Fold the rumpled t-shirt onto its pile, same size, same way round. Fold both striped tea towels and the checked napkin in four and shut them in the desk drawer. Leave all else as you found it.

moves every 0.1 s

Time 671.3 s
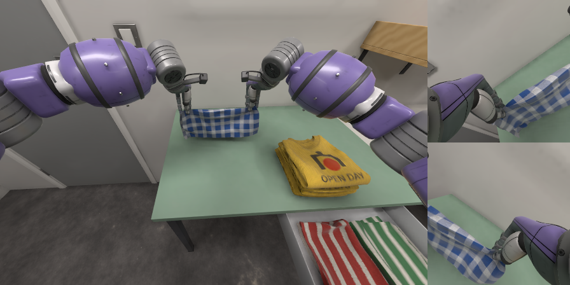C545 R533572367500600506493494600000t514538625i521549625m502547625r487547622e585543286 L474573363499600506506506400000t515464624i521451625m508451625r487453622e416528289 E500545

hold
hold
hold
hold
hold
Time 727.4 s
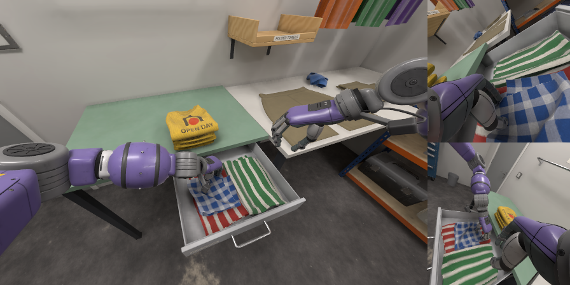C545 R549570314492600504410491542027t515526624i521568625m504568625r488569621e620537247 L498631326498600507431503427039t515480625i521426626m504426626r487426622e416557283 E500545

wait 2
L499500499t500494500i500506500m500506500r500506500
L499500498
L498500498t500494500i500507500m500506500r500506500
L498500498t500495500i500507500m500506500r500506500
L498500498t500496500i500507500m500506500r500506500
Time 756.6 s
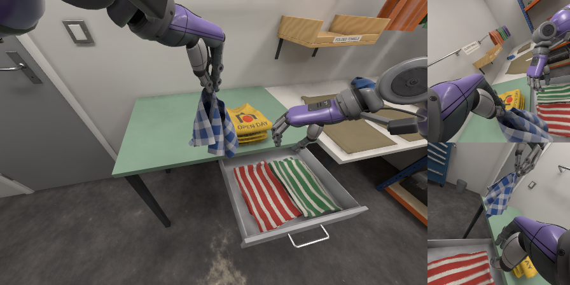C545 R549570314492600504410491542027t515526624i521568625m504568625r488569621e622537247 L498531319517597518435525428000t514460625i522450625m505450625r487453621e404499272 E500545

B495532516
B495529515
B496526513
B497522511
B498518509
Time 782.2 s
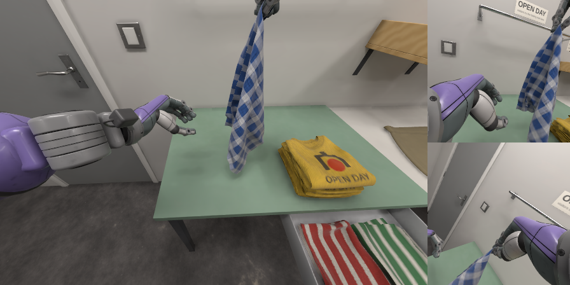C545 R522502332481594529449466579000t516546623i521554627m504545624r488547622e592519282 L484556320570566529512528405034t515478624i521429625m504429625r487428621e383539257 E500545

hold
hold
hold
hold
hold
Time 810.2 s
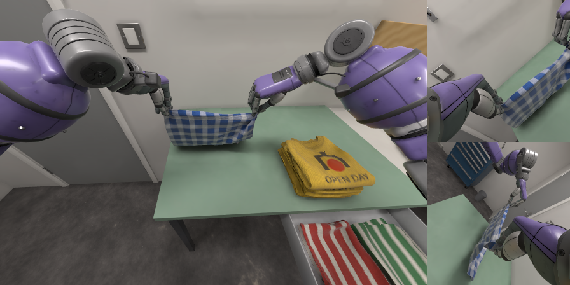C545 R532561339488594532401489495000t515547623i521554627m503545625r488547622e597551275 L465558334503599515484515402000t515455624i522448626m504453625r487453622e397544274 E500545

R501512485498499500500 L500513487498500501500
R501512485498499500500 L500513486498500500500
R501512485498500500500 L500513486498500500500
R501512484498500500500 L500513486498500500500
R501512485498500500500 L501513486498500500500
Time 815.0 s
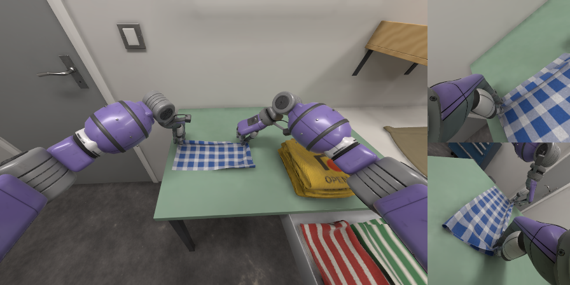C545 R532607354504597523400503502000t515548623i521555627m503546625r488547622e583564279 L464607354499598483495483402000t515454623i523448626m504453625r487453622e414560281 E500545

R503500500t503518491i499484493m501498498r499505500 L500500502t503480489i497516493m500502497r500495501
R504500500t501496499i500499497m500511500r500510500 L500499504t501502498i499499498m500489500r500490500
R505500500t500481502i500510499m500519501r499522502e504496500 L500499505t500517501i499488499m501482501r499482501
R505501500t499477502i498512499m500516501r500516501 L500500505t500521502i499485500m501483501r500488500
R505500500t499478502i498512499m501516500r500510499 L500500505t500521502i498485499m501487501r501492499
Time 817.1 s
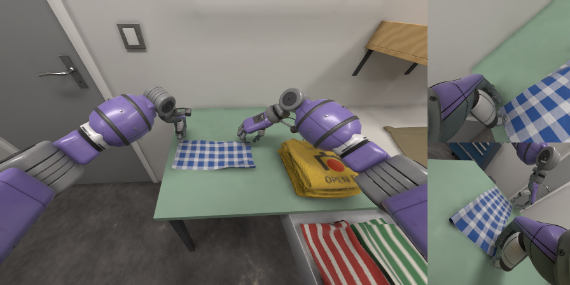C545 R537603354504597522400503502025t515527624i521567625m504567625r487567621e586562279 L464603359499599484492484402025t515473625i521433625m504433625r488433621e417558284 E500545

R500484499498500501500 L502483501504510499500
R499484498498500502500 L503485499505513499500e489493497
R498486496497500502500 L504486498506514499500
R496486494497500502500 L504486497506514498500
R493487492497500501500 L505487496505513498500
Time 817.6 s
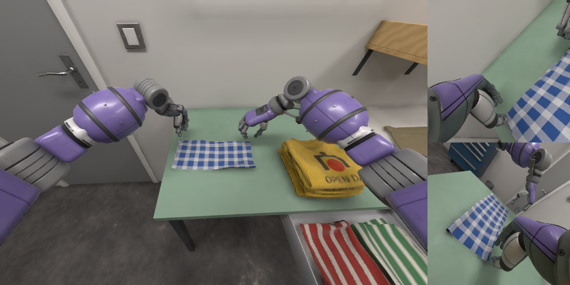C545 R536595352501598518400500502025t515527624i521567625m504567625r487567621e586559280 L466595359498600493470493405025t515473625i521433625m504433625r488433621e412555282 E500545

R492489491497499501500 L506490494505513498500
R492492491497499501500 L506492495504511499500
R493495492498500501500 L504495496503508499500
R496498496 L503497497
hold
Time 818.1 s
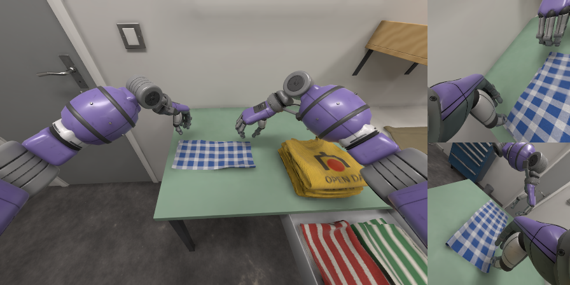C545 R532591348499599514400499502025t515527624i521567625m504567625r487567621e587559280 L469591357500600500455500411025t515473625i521433625m504433625r488433621e409555280 E500545

L500500500500500500500
R500500500
R499500499t500497500i500503500m500503500r500504500 L500500500500501500500t500503500i500498500m500497500r500497500
R497500496t500491500i500509500m500509500r500509500 L504500501500504500500t500508500i500492500m500492500r500492500
R496500492499500500500t500486500i500514500m500514500r501513501 L508500501500507500500t500513500i500487500m500487500r500488500
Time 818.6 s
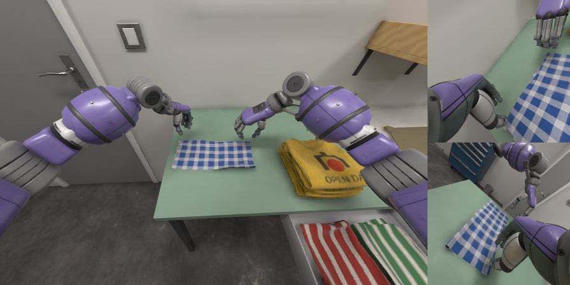C545 R531591347499599514400499502036t515522624i521572625m504572625r487573621e587559280 L470591357500600500451500413035t515478625i521428625m504428626r488428621e409555280 E500545

R493500488498500500500t500484500i500516500m500516500r501514501 L513500501500511500500t500516500i500484500m500484500r500487500
R489500485498500500500r500511500 L516500501500515500500r500488500
R487501484498500500500m500505500 L518500501500517500500
R486501484498501500500t500498500 L518500501500518500500
R486500485497501500500 L518500501500518500500
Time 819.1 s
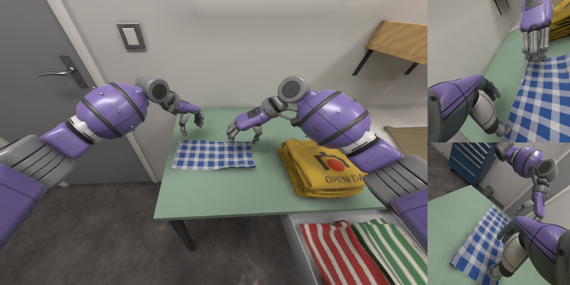C545 R525592339500599510400499503062t515508624i521586625m504585625r487586622e588561278 L478591358500600500428500430062t515492625i521415625m504415625r488414621e415554284 E500545

R485500486 L517500500500517499500
R484501488498500500500e498500501 L517500499500517499500
R483501489498500500500 L516500499500517500500
R482500491497500501500 L517500499500517500500
R482501492 L516501498500517500500
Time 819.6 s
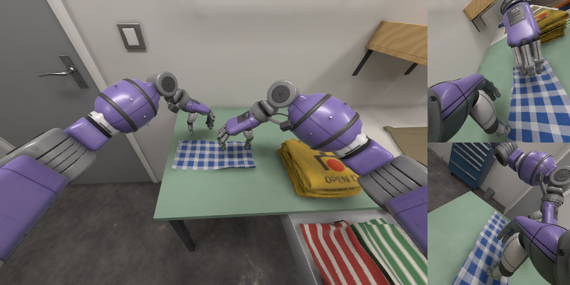C545 R517592333499600506400499503062t515508624i521586625m504585625r487586622e587562278 L487592358500600500410500456062t515492625i521415625m504414625r488414621e423554288 E500545

R481503493498500500500 L516502497500517500500
R480505493498500500500 L516504496500517500500
R480507495498500500500 L515508494500517500500
R479510495498500500500 L516511493500517500500
R478512495498500500500 L515513492500516500500
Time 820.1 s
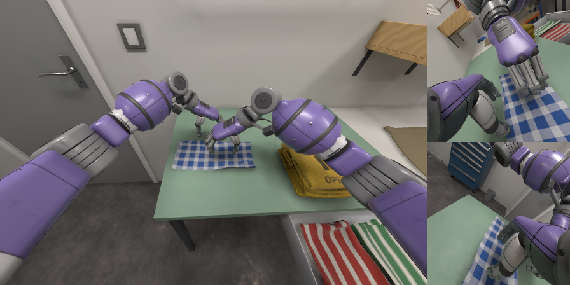C545 R506596330500600502400500503062t515508624i521586625m504585625r487586622e581564280 L496595355500600500401500486062t515492625i521415625m504414625r488414621e433554291 E500545

R479512496498500500500 L513513492500515500500
R483510497498500500500 L510511493500512500500
R488507498 L507508495500508500500
R494503499 L504504497500504500500
hold
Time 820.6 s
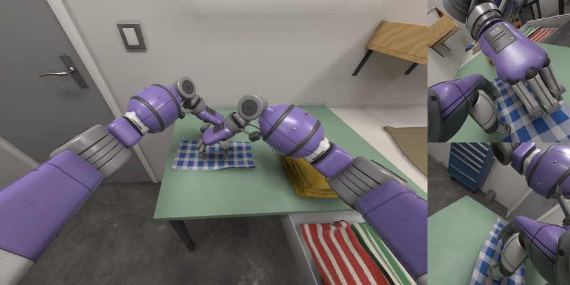C545 R499600329500600500400500503062t515508624i521586625m504585625r487586622e576567282 L500600352500600500400500502062t515492625i521415625m504414625r488414621e440555292 E500545

R500500500
hold
L500500500
R500503500 L500503500
R500506500 L500507499
R500511499 L500511499
R500514499 L500513500
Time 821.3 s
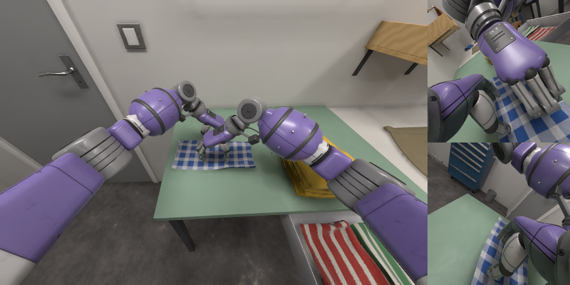C545 R499602329500600500400500503062t515508624i521586625m504585625r487586622e576568281 L500602352500600500400500502062t515492625i521415625m504414625r488414621e440556292 E500545

R501515500 L500514500e500503499
R500514500 L500514500
R500512500 L499511500
R500508500 L500508500
R500504500 L500505500
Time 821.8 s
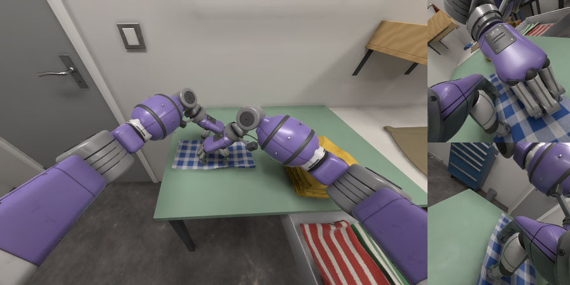C545 R499608328500600500400500503062t515508624i521586625m504585625r487586622e575571280 L500608352501600500400501502062t515492625i521415625m504415625r488414621e441558291 E500545

R500502500
hold
Rm500501500
Rt500504500i500497500m500497500r500497500 Lt500497500i500503500m500503500r500503500
Rt500506500i500495500m500495500r500495500 Lt500494500i500505500m500505500r500505500
Ri500495500r500495500 Li500505500
Rt500505500i500495500m500495500r500495500 Li500505500m500505500r500505500
Rt500505500i500495500m500495500r500495500 Lt500496500i500505500m500505500r500505500
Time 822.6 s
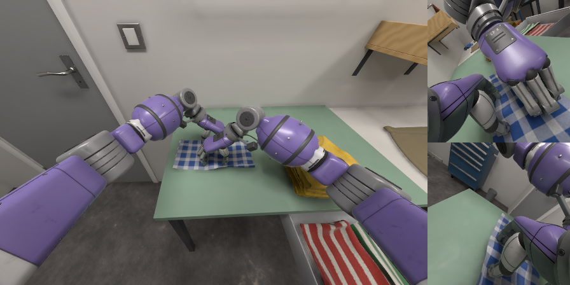C545 R499608329500600501400500503055t515511624i521581625m504581625r487581622e575571280 L500608352501600500400501502055t515489625i521420625m504419625r488419622e441558291 E500545

Ri500495500m500495500r500495500 Lt500496500i500505500m500505500r500505500
Rt500505500i500495500m500495500r500495500 Li500505500m500505500r500505500
Rt500505500i500495500m500495500r500495500 Lt501495500i500505500m500505500r500505500
Rt500505500i500495500m500495500r500495500 Li500505500m500504500r500505500
Rt500505500i500495500m500495500r500495500 Lt501495500i500505500m500504500r500505500
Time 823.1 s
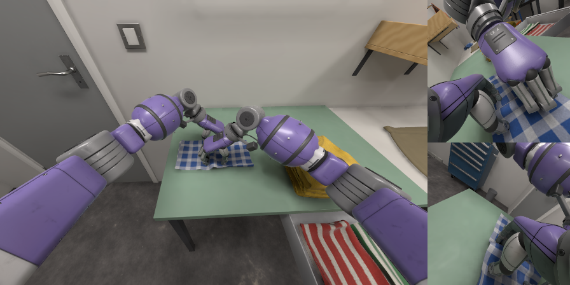C545 R499608329500600500400500503044t515515624i521574625m504573625r487573622e575571280 L500608352500600500400500502045t515486625i521427625m504425625r488427622e441558291 E500545

Rt500505500i500495500m500495500r500495500 Lt500495500i500505500m500504500r500505500
Rt500505500i500495500m500495500r500495500 Lt500494500i500505500m500504500r500505500
Rt500505500i500495500m500495500r500495500 Lt500494500i500505500m500504500r500505500
Rt500506500i500495500m500495500r500495500 Lt500494500i500505500m500504501r500505500
Rt500506500i500495500m500495500r500495500 Lt500494500i500506500m500504501r500505500
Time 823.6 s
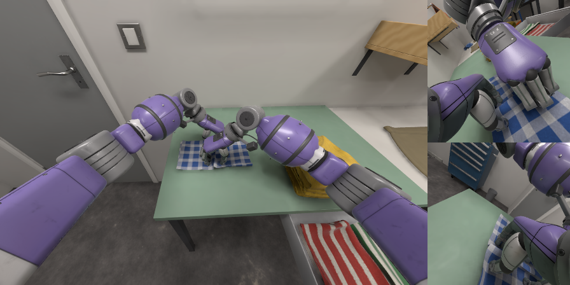C545 R499608329500600500400500503033t515519625i521568626m504566625r487565622e575571280 L500608352500600500400500502034t515481625i521433626m504431625r488435622e441558292 E500545

Rt500506500i500494500m500495500r500495500 Lt500493500i500506500m500505500r500505500
Rt500507500i500494500m500495500r500495500 Lt500493500i500506500m500506500r500505500
Rt500507500i500494500m500495500r500495500 Lt500493500i500506500m500506500r500505500
Rt500508500i500494500m500495500r500495500 Lt500493500i500507500m500505500r500505500
Rt501508499i500493499m500495500r500495500 Lt501493499i500507499m500506499r500505500
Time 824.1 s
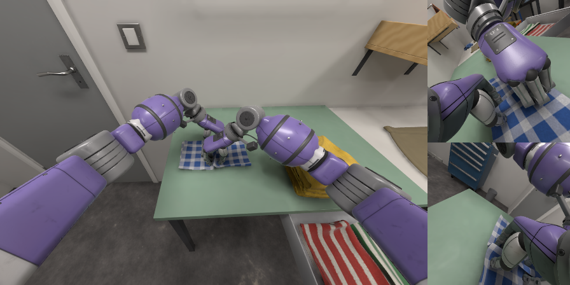C545 R499608329500600500400500503019t514525625i521561626m504558625r487558622e575571280 L500608352501600500400501502017t515472625i521440626m504439626r488442622e441558292 E500545

Rt501508499i500493499m500495500r500495500 Lt500493499i500508499m500506499r500505500
Rt500508500i500493500m500495500r500495500 Lt500493499i500508499m500505500r500505500
Rt500506500m500495500r500495500 Lt500495500m500504500r500505500
Rt500507500i500494500m500495500r500494500 Lt500495500i500507499m500504500r500505500
Rt500509499i500493498m500494499 Lt500494500i500502499m500505500r500505500
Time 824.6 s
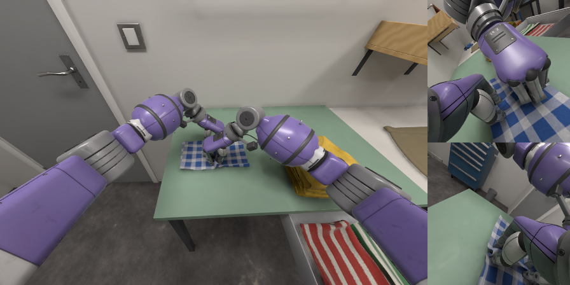C545 R499608329500600501400500503006t515532625i521554626m504553626r487551622e575571280 L500608352501600500400501502005t515466625i521446626m504445625r488449622e441558292 E500545

Rt501511497m500497498 Lt500497499m500505500
Rt503525492i499487495m501493497 Lm500506500
Rt505537483i498482491m501490494 Lt500495499i500502499m500502499
Rt505540481i498480490m501489494 Lt502482495i499509497m500504498
Rm501489494 Lt503469488i499516493m501507495
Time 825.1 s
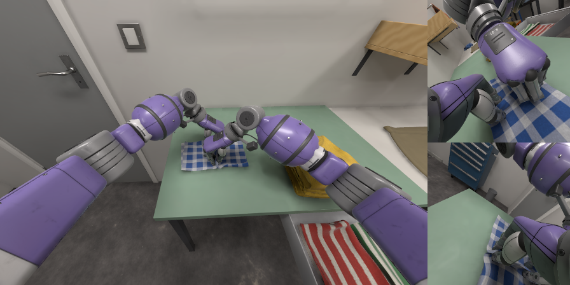C545 R499608329500600501400500503000t515535625i521549625m503549625r487547622e575571280 L500608352501600500400501502003t515465625i521447626m504449626r488453622e441558291 E500545

Lt505461481i498522490m501510494
hold
hold
hold
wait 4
R500503499499500501500
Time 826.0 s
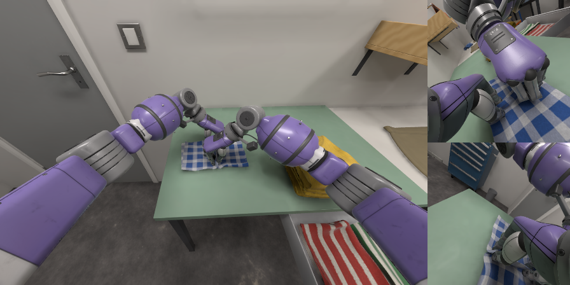C545 R499608329500600501400500503000t515535625i521549625m503549625r487547622e575571280 L500608352500600500400500502000t514462625i521448626m504448625r488453622e441558292 E500545

hold
hold
R500503500 L500503500500500499500
hold
hold
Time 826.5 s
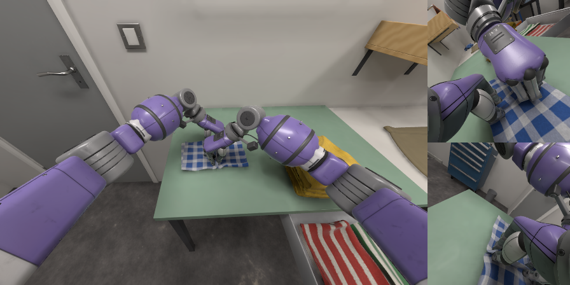C545 R499608329499600500400499503000t515535625i521549625m503549625r487547622e575571280 L500608352501600500400501502000t514462625i521448626m504448625r488453622e441558291 E500545

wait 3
R500503500500500501500
hold
L499503500500500499500
R501503500500500501500
hold
